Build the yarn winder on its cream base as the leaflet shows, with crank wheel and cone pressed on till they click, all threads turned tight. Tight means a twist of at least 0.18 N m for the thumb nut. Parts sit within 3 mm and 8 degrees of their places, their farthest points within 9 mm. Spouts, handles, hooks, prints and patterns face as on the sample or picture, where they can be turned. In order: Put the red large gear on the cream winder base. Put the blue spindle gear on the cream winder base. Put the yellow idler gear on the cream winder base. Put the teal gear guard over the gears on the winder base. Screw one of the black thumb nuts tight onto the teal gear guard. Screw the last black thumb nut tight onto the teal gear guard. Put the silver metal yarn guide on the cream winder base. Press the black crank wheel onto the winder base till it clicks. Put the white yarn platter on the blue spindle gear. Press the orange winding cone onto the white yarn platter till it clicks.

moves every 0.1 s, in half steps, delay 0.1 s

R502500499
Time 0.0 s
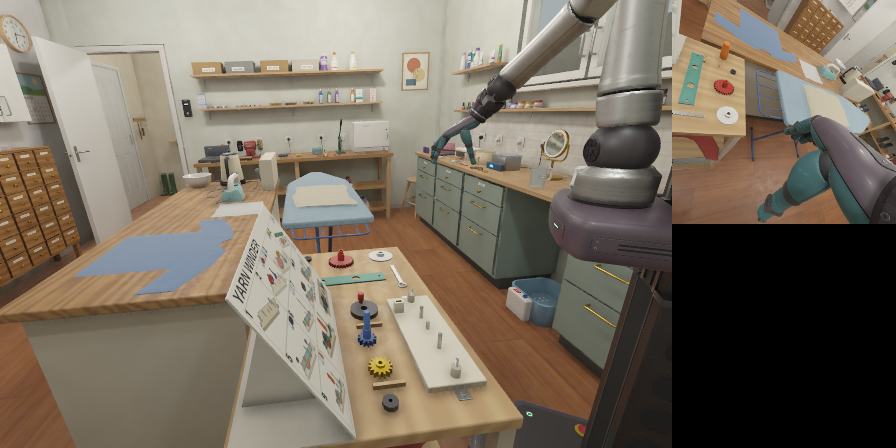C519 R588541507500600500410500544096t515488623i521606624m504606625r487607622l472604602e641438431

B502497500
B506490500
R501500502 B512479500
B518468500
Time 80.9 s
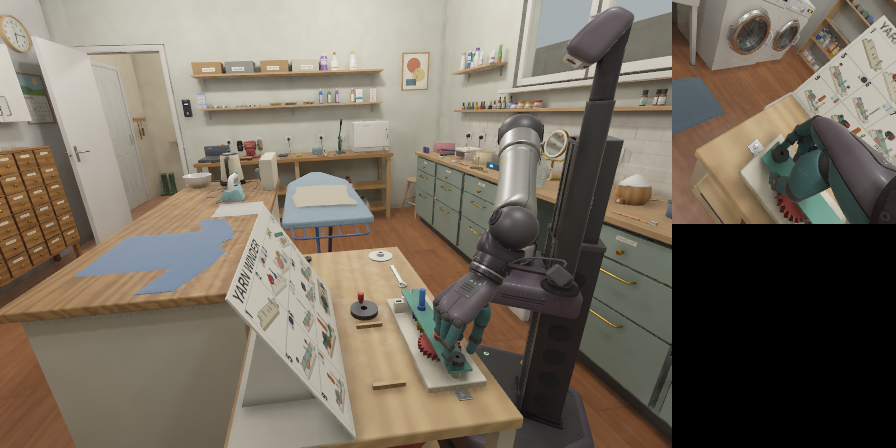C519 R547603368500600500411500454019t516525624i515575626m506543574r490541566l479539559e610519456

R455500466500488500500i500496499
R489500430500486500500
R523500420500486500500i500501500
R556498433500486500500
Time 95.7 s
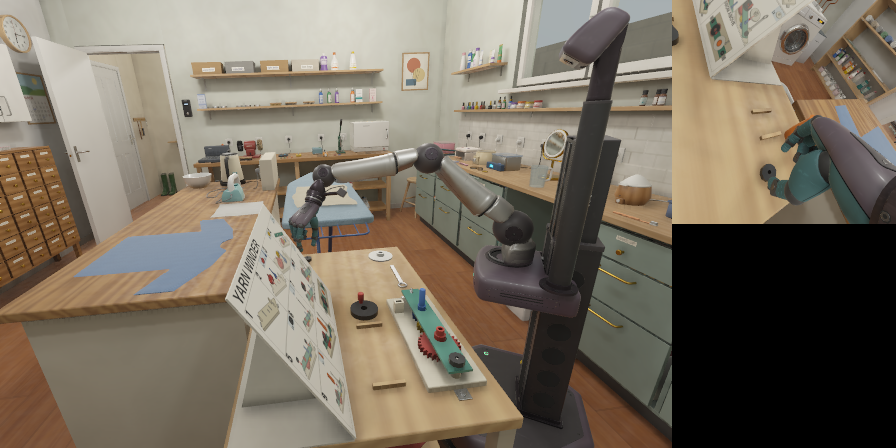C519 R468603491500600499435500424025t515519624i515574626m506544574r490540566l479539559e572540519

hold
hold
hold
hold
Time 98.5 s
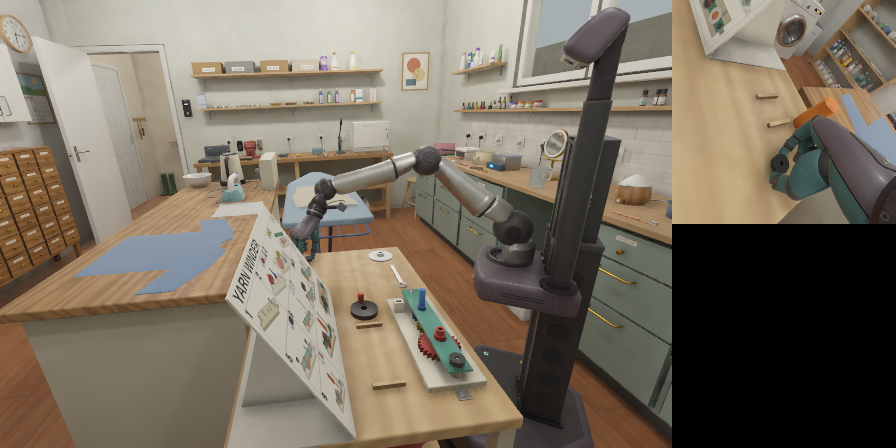C519 R468614492500600500431500427012t515527625i515566626m506544574r490540566l479539559e571542520

Rt501514495i502485494m500500497r500500497l501500497
Rt502517495i503484495
Rt501518495i502484495m500500497r500500497
Rt501517495m500500497r500500497l501501497
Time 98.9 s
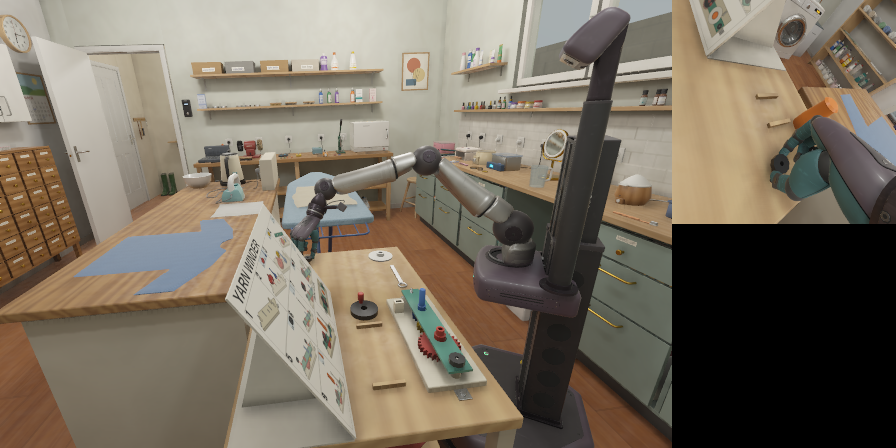C519 R468614492500600500431500427011t515528624i515564625m506544572r490540564l479539557e571542520

Rm500500497
Rm500500497r500500497
Ri503483495m500500497r500501497l500500498
hold
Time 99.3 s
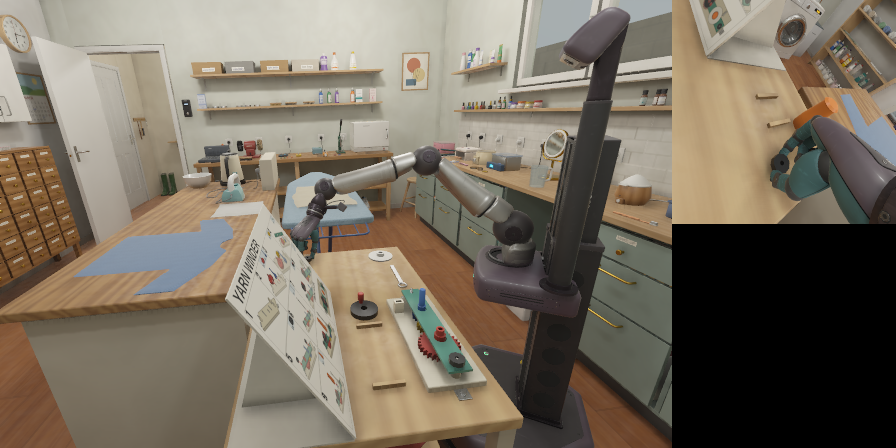C519 R468614492500600500431500427010t515529624i515564625m506544568r490540560l479540554e571542520

R503494501m500500497r500501497l500500498
R504482500
R507464496
R519442484500498500500m500501498r500501499l500501499
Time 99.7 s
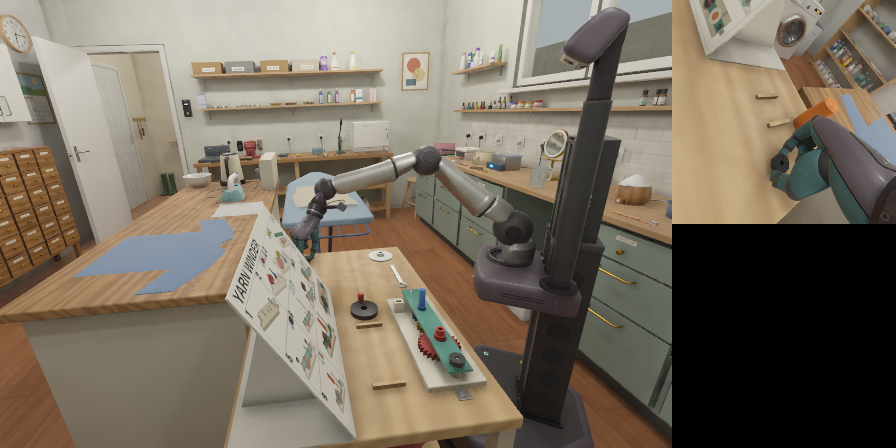C519 R468613492500600500431500427010t515529624i516564625m506544565r490541557l479540552e571542520

R537426467500494500500
R562432443500488500500
R585450423500484500500r499502499l500501500
R601470407500482500500
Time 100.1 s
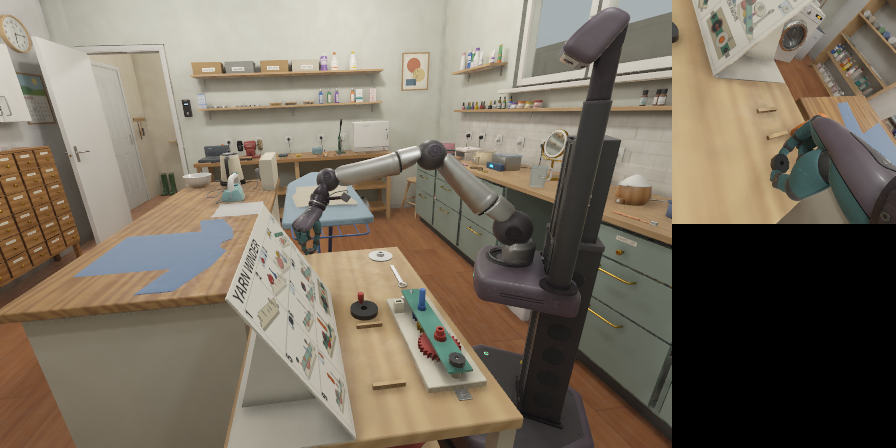C519 R473604487500600500433500426011t515529624i516564625m506545563r490542556l478541551e575536518

R608480398500480500500
R611486396500480500500
R614488397500478500500
R614490397500478500500
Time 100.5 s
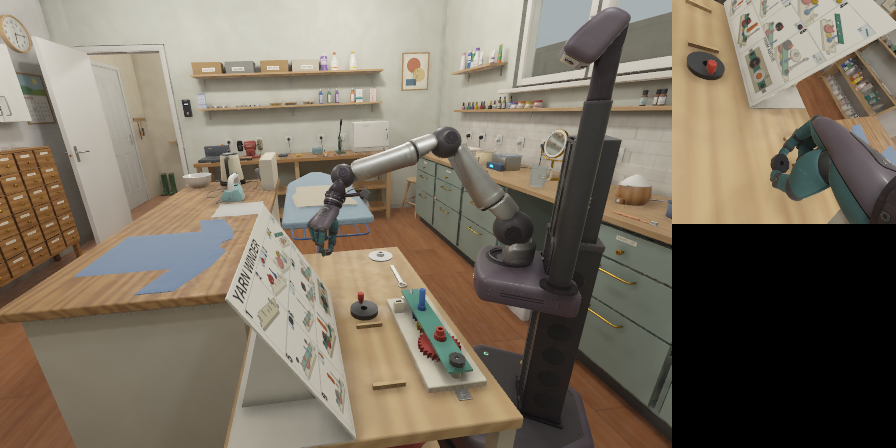C519 R488600473500600500441500419011t515529624i516564625m506545563r490543556l478542551e585526515

R614490397500478500500
R613490395500480500500
R611490396500480500500
R613490395499480498500
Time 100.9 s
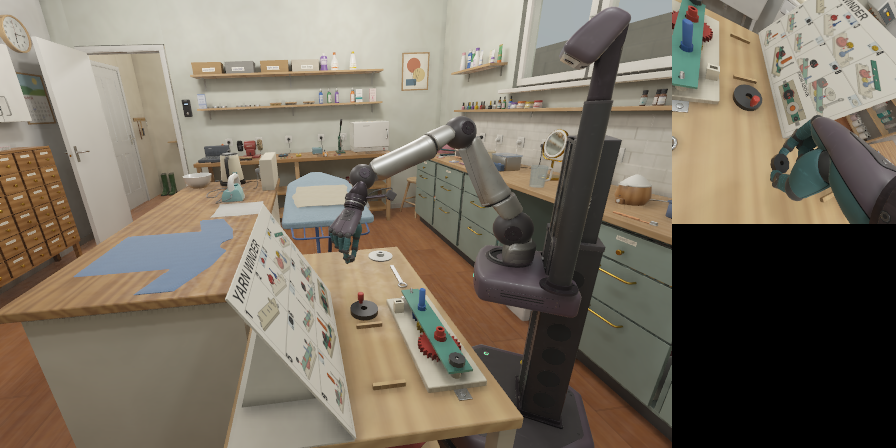C519 R505598456499600500450500413011t515529624i516564625m506545563r490543556l478542551e595519511

R611490396499478498500
R613490395500478500500
R609490397500480500500
R604490405500482500500
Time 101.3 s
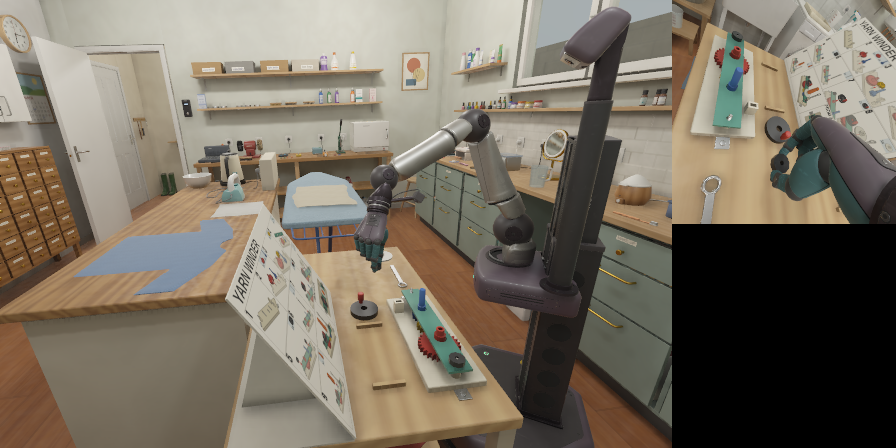C519 R522597440500600500460500408011t515529624i516564625m506545563r490543556l478542551e602515507

R592494416500484500500
R571504438500486500500
R546512460
R525512479
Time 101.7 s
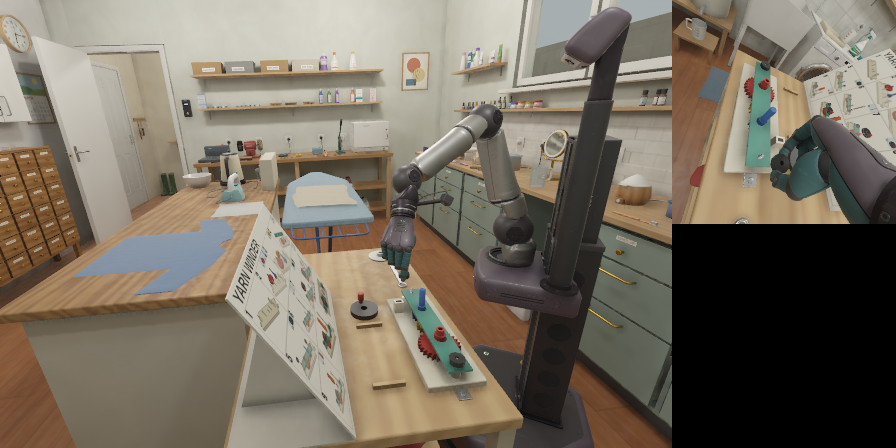C519 R536596426499600501469500405011t515529624i516564625m506545563r490543556l478542551e608512502

R513508490
hold
hold
hold
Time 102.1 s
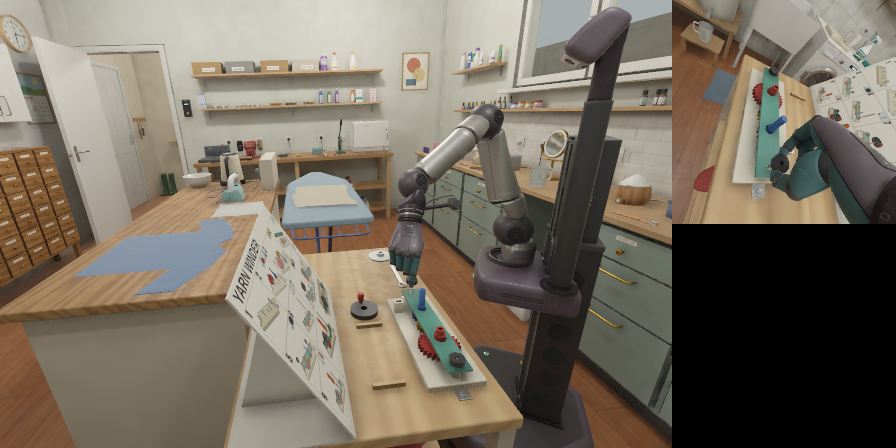C519 R539598423499600501471500404011t515529624i516564625m506545563r490543556l478542551e607512502

R501500502
R501504502
R502508503498500501500
R504512502
R504512502
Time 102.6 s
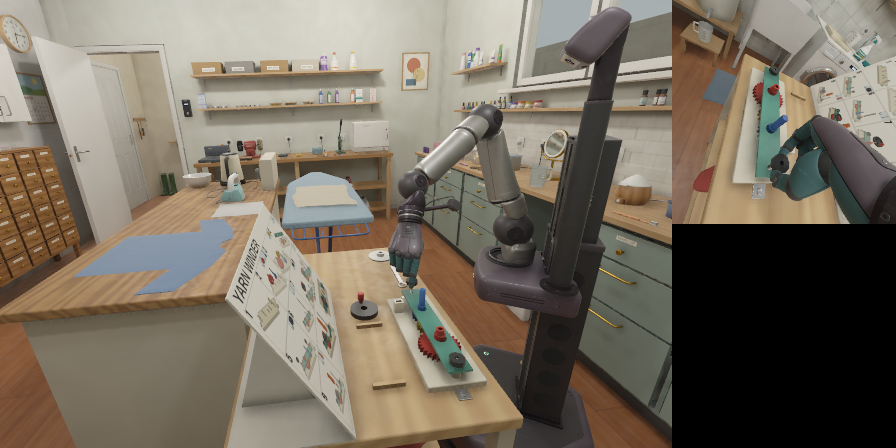C519 R539599423499600500471500404011t515529624i516564625m506545563r490543556l478542551e607512502

R504512502498500501500
R503512501
R503512501
R503512501
